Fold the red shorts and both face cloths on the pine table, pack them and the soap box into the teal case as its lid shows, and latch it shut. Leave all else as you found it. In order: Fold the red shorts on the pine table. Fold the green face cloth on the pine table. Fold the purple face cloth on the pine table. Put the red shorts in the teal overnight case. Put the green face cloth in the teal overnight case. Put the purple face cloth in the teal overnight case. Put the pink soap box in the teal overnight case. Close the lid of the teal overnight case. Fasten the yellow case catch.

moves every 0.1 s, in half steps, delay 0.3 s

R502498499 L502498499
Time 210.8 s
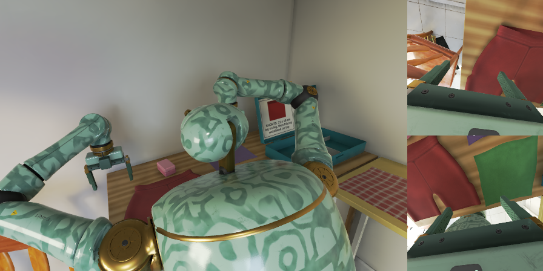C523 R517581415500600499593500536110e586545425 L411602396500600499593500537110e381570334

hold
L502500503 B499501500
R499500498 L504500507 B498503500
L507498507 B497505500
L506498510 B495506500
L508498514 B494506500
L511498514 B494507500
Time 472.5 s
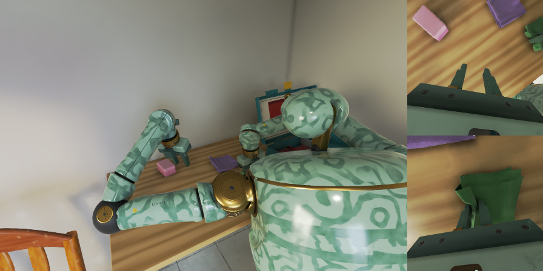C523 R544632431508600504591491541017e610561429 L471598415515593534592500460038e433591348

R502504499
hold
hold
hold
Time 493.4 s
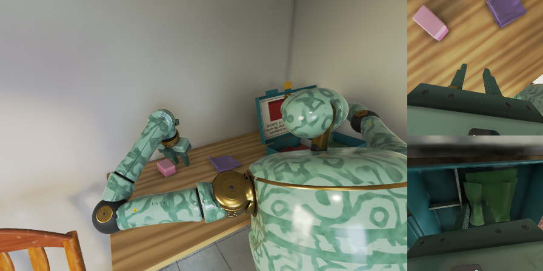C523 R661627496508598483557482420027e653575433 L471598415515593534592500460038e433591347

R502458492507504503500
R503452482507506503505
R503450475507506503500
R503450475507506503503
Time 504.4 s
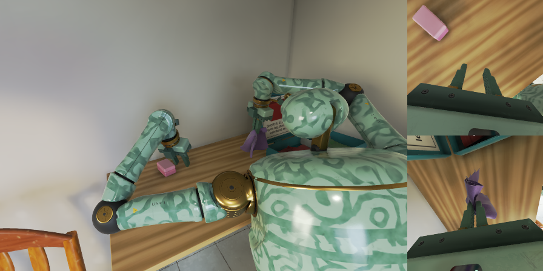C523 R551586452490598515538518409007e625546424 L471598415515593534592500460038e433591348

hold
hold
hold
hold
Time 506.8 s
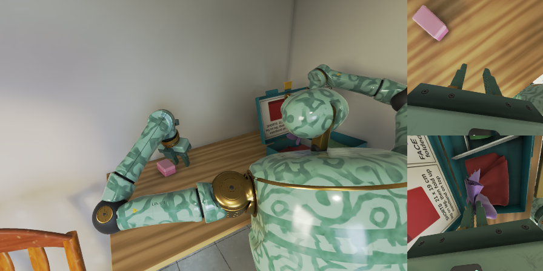C523 R615585472490597520541523411007e671551415 L471598415515593534592500460038e433591347

R574504537503502501500
R573504535
R570504534503500501500
R567504536506500501500
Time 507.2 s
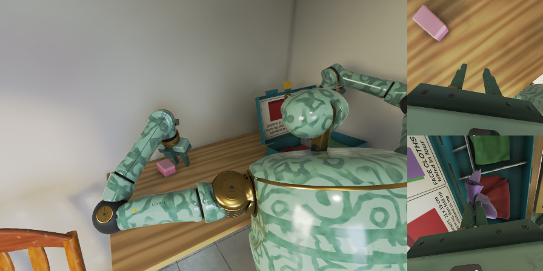C523 R632586480489597522540525412007e677553412 L471598415515593534592500460038e433591347

R561510538506500501500
R555516539506500501500
R543524539507500503500
R534530540507500503500
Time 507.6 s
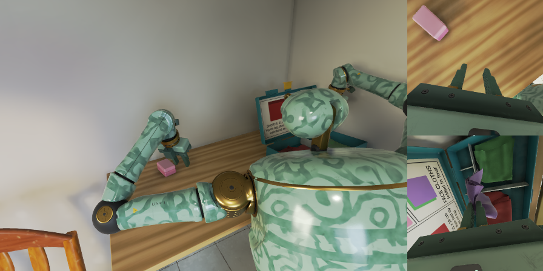C523 R645587488488596524540527412007e680556411 L471598415515593534592500460038e433591347

R529530539507500503500
R523528533506500501500
R513516518504502500500
R503504505
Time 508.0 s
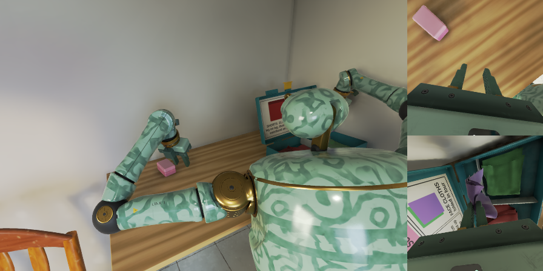C523 R656593498485595528539532414007e680560414 L471598415515593534592500460038e433591348

hold
hold
hold
hold
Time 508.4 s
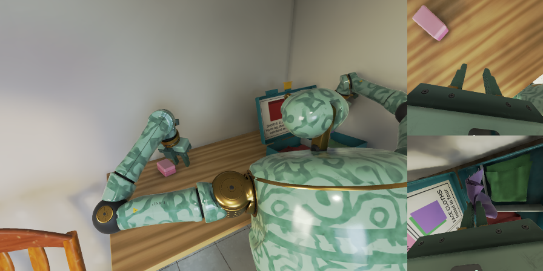C523 R658596501485594531538534414007e679563416 L471598415515593534592500460038e433591348

R499496498
hold
hold
R501498497
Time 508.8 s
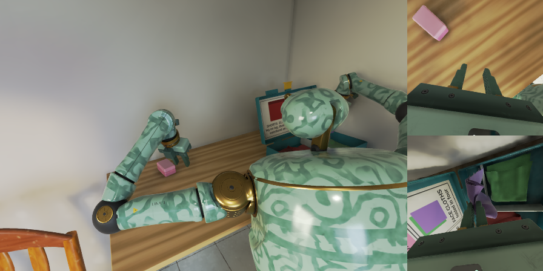C523 R658596501485594531538534414007e679563416 L471598415515593534592500460038e433591348

hold
hold
hold
hold
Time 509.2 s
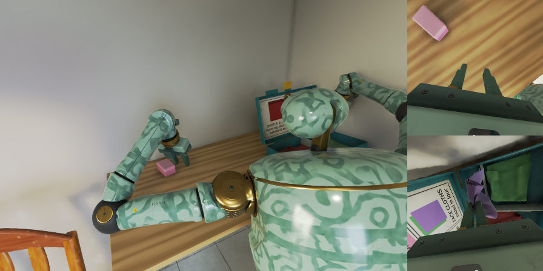C523 R658596501485594531538534414007e679563416 L471598415515593534592500460038e433591348

hold
hold
hold
R500508500501500502500
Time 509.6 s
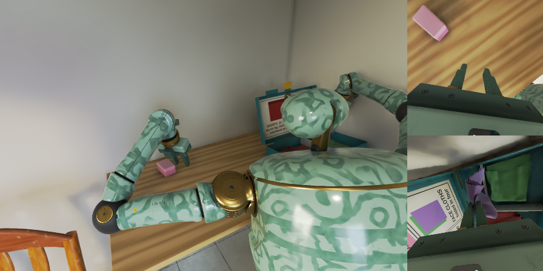C523 R658596501485594531538534414007e679563416 L471598415515593534592500460038e433591348

R500518500504500502500
R501524502504500502500
R501526502504498502500
R502528496
R505526490503500501500
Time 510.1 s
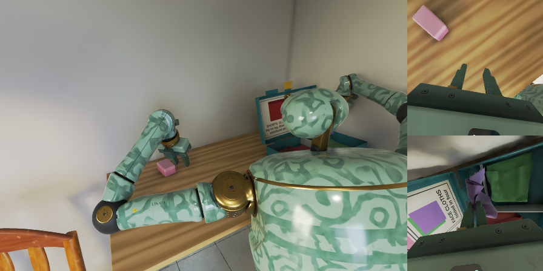C523 R658597501484594531538535414007e681564415 L471598415515593534592500460038e433591348

R507524481
R510524478
R511524477498500501500
R513524476497500499500
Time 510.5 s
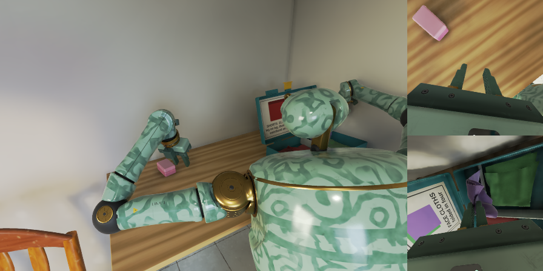C523 R659604501483593534538538416006e684568413 L471598415515593534592500460038e433591348

R512522474
R512522474497500499500
R512522474497500499500
R510520475496500498500
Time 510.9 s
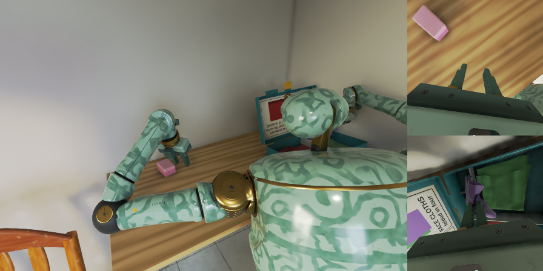C523 R661610496484593533538537415006e689571409 L471598415515593534592500460038e433591348

R511518477494500499500
R510516478494500499500
R511516479496500498500
R508514483496500498500
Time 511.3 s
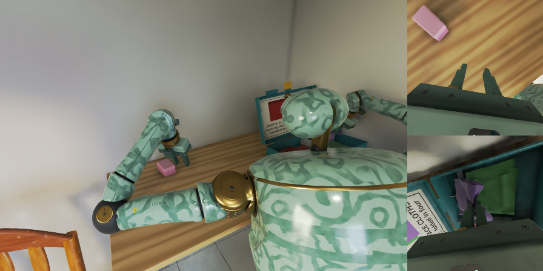C523 R664615491485594532538535415007e693573405 L471598415515593534592500460038e433591348

R504508488
hold
hold
hold
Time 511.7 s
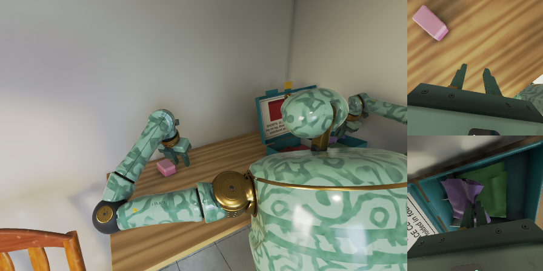C523 R666618487486595528539532413007e695575403 L471598415515593534592500460038e433591348

hold
R501504490497500499500
R500510481496500498500
R501514476496498498500
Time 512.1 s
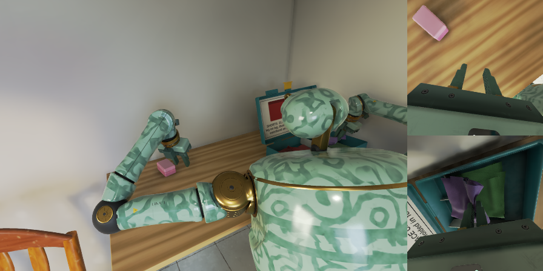C523 R666619486486595528539531413007e695575402 L471598415515593534592500460038e433591348

R502516473493500497500
R504518472492500495500
R505520474492500495500
R504518476493500497500
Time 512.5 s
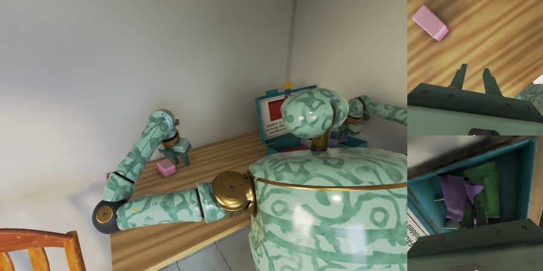C523 R666621483487596526540529413007e697575401 L471598415515593534592500460038e433591348

R505516481494500499500
R503508489494500499500
hold
hold
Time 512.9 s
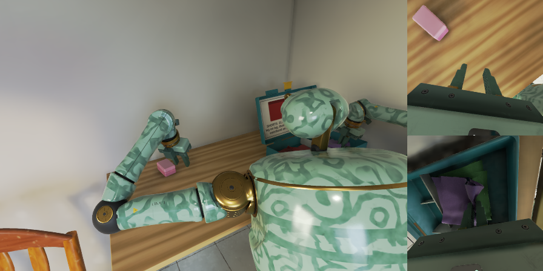C523 R667626477490597520540523411007e698576399 L471598415515593534592500460038e433591348

hold
R501500497500500500507
R502498496500500500513
R502498496499500498500
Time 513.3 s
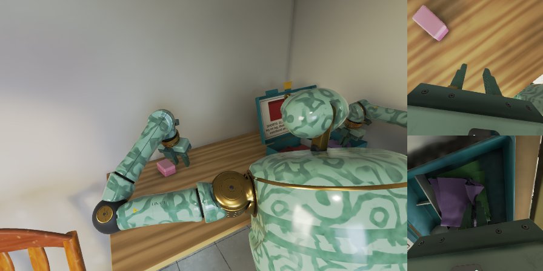C523 R667626476491598518540521411007e698577399 L471598415515593534592500460038e433591348

R502498496499500498507
R502496496496500498500
R501496494496500498507
R501496494496500498500
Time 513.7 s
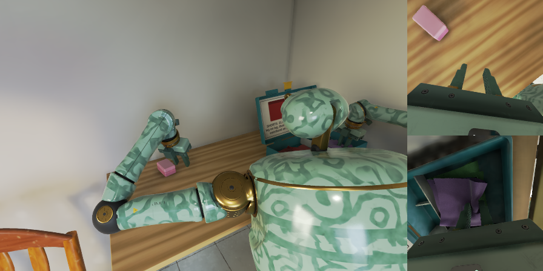C523 R668626476491598518540520411027e698576398 L471598415515593534592500460038e433591348

R501492494494500499500
R502482496
R501472497496500498500
R501466497496500498500
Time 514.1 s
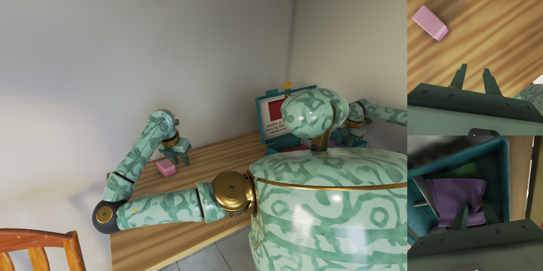C523 R668626475493599515541517410034e698576399 L471598415515593534592500460038e433591348

R501464497496500498507
R496458498
R491450496497500499510
R489446497
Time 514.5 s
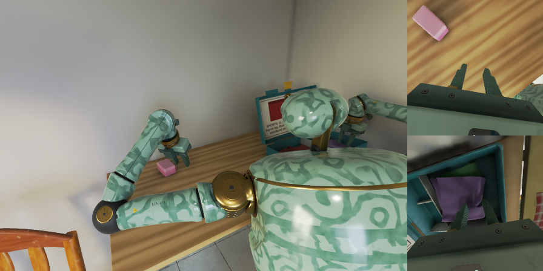C523 R668620474494599512541514410034e696573400 L471598415515593534592500460038e433591348

R489446497499500498505
R487446498
R487450498499500498500
R493468497
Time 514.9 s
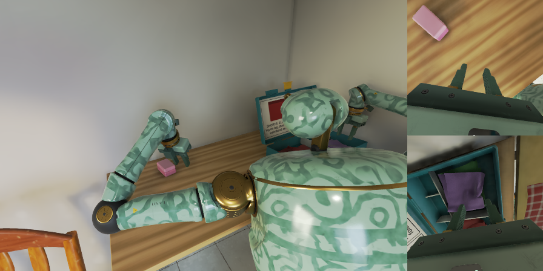C523 R666609474494599511541512410050e694568401 L471598415515593534592500460038e433591348

hold
hold
R500500500
R494498499498502501508
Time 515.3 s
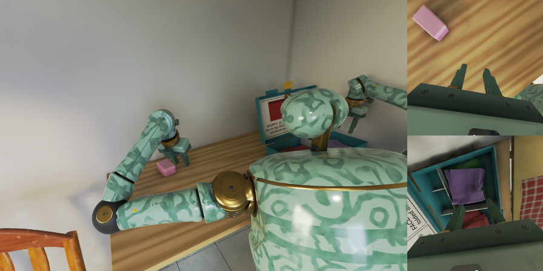C523 R664601473495599510541511410050e692563402 L471598415515593534592500460038e433591348

R471496492498506504500
R446494481496512505511
R429492476494518506500
R418492473494520509512
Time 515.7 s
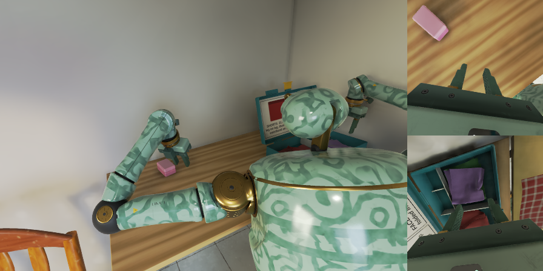C523 R664601473495599509541511409057e691563403 L471598415515593534592500460038e433591348

R411492470495522510500
R407490470495524510511
R404490470493524511500
R406492469493522511511
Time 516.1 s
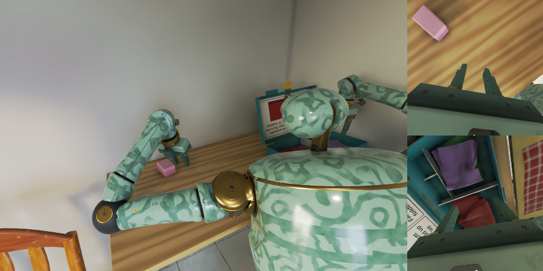C523 R647599468491599506527508404080e689563405 L471598415515593534592500460038e433591348

R410490471493522511500e474492523
R415490472492522510508e472492524
R422492475494520509500
R434494480495516508500
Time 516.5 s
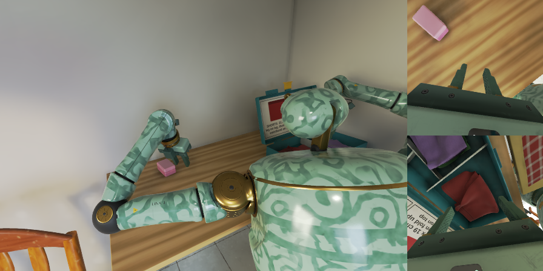C523 R629598462486599504511505401102e685562410 L471598415515593534592500460038e433591348

R462496488
R488498496499502503500
R499498498
hold
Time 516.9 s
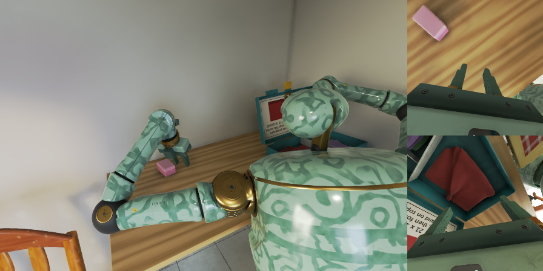C523 R611596457480598501495500400110e679561415 L471598415515593534592500460038e433591347

hold
B500502506
B500505518
B500509531
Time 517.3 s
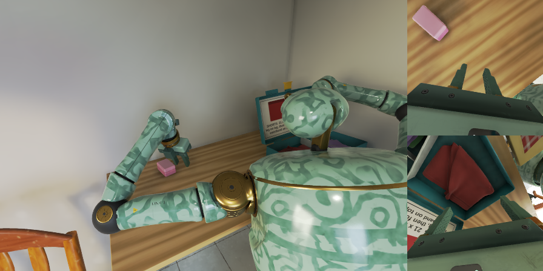C523 R611596457480598501495500400110e679561415 L471598415515593534592500460038e433591347

B500512542
B500515552
B500518561
B500520568
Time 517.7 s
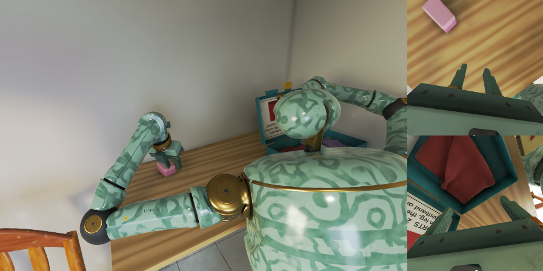C523 R598596459479598500502500400110e671562421 L462598408513593535594500466038e429591340

B500521573
B500521575
B500522576
B499521573
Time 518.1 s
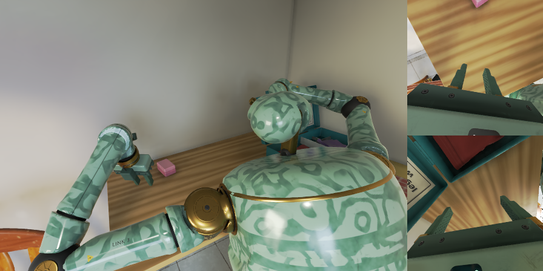C523 R568596461480598496518500402110e643561437 L442598389507593537598500482038e420591314

B499520568
B500518562
B500515554
B500513543
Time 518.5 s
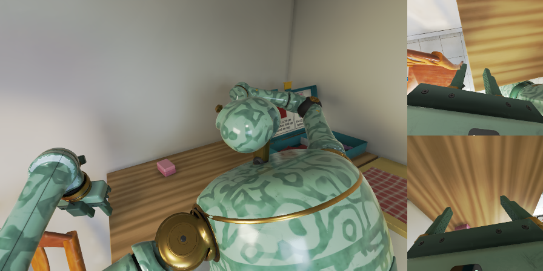C523 R521596454481598491542500409110e605561449 L417599352498593537600500507038e415591279

B500509531
B500505519
hold
hold
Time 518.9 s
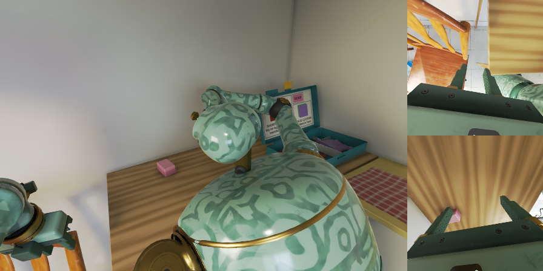C523 R497596446483598489555500416110e576561452 L408598330492593537598500521038e417591253

R479500508 B500500500
R456502516
R440506520500498500500
R436510523
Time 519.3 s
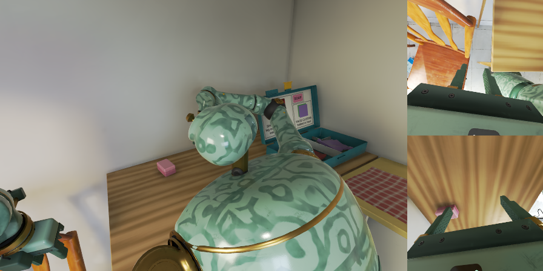C523 R491596443483598488557500418110e570561452 L407598325491593536597500524038e418591248

R431514526
R427518526
R426524524501498502500
R427526526
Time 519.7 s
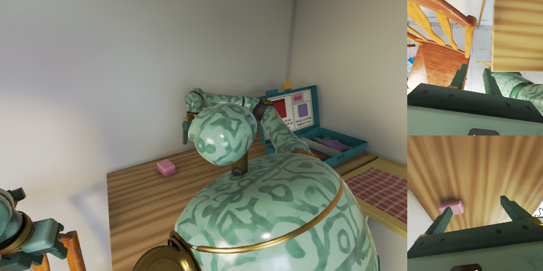C523 R479597447483598488558500419110e559561451 L407598325491593536597500525038e418591248

R427530526
R429532525
R436538523
R446542519
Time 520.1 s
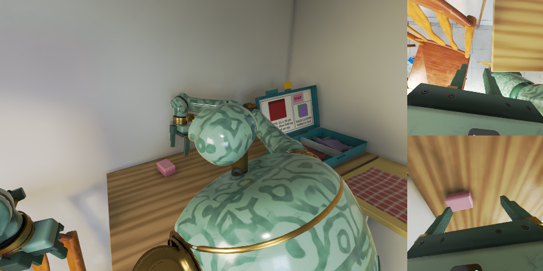C523 R463602453483598487559499419110e542563448 L407598325491593536597500525038e418591248

R453542515
R461536512
R477522509
hold
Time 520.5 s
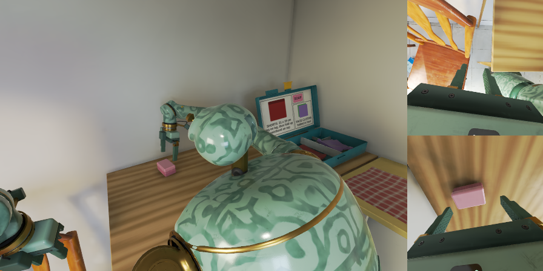C523 R448611458483598487559499419110e526568442 L407598325491593536597500524038e418591248

R500498500500498500500
hold
hold
R501508502
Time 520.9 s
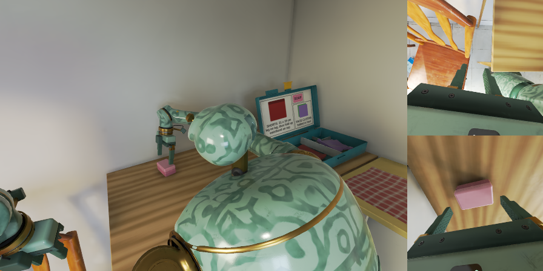C523 R444615460483598487559500419110e519572437 L407598325491593536597500524038e418591248

R502516499
R502522499
R500524500
R500524500
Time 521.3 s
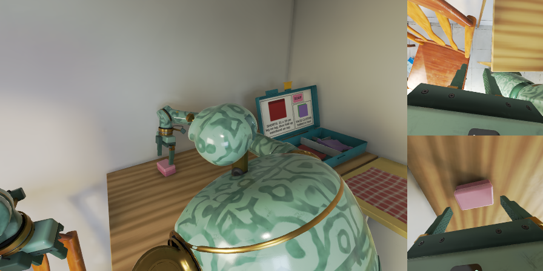C523 R444617460483598487560500420110e518572437 L407598325491593536597500524038e418591248

R501524497
R501522497
R499518498
R500510500
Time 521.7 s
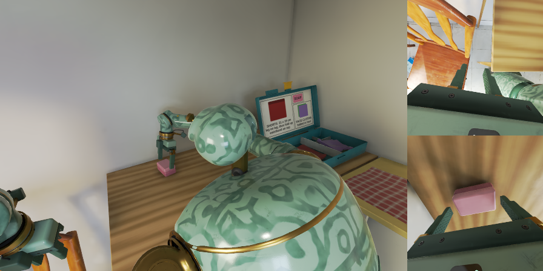C523 R444621460483598487560500420110e519575438 L407598325491593536597500524038e418591248

hold
hold
hold
R502498499500502500494
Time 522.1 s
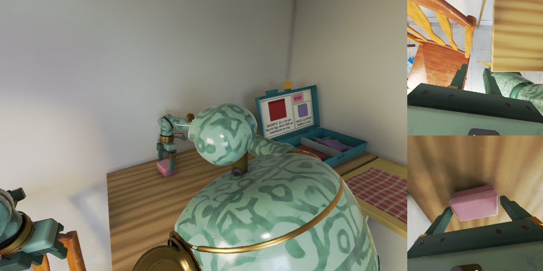C523 R444626460483598487559500420110e520577439 L407598325491593536597500524038e418591248

hold
R502498499501500502494
hold
R500498500500500500494
hold
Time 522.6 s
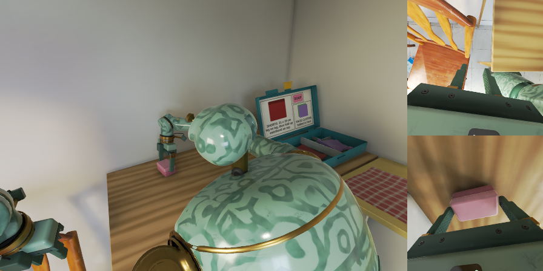C523 R444626460483598487559500419098e520577439 L407598325491593536597500524038e418591248

R501500497500500500494
hold
hold
hold
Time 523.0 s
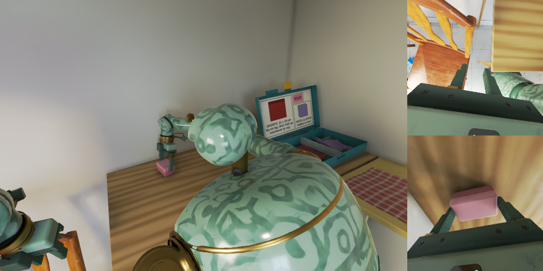C523 R443626460483598488559500419093e520577440 L407598325491593536597500524038e418591248

R503480501
R504460500
R508446498
R511444495
R519444493500504500500
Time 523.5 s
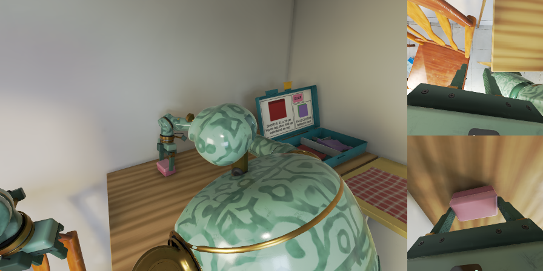C523 R444624460483598488559500419093e520576440 L407598325491593536597500524038e418591248

R527446490500510500500
R539448488500512500500
R549454484499512498500
R556460480499510498500
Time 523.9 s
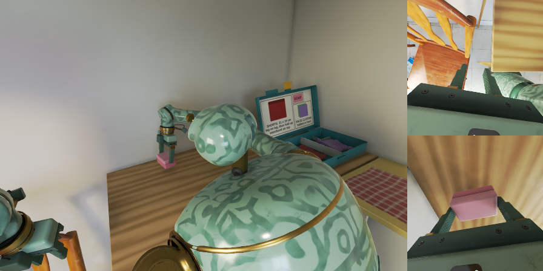C523 R446613459483598488558500419093e523570440 L407598325491593536597500524038e418591248

R559466478500510500500
R564470477498510501500
R565476476497510499500
R565480476499508498500
